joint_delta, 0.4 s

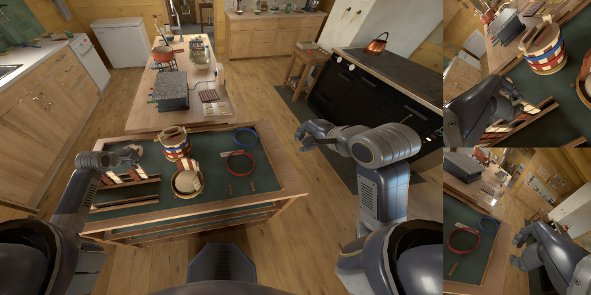R joints 66 47 -50 132 41 -100 23, 431 -269 388, 21 0 -98, 98 -1 21, 23, tips 15 28 124, 24 66 125, 7 66 125, -10 40 66, -22 39 59. L joints 87 42 -80 93 39 -62 5, 481 408 166, -1 0 -100, -99 -12 1, 5, tips 15 -37 124, 24 -55 126, 7 -57 125, -10 -40 61, -21 -40 55. Torso joints 757. Base. Head 0 52. Camera 108 0 772, 62 0 -78, 0 -100 0

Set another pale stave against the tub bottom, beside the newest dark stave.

R499502502499501499501500t500500500i500500500m500500500r500501499l500500500 L462591516450766482200495t502488496i499507498m500506497r500500497l500500497 T499 B500500500
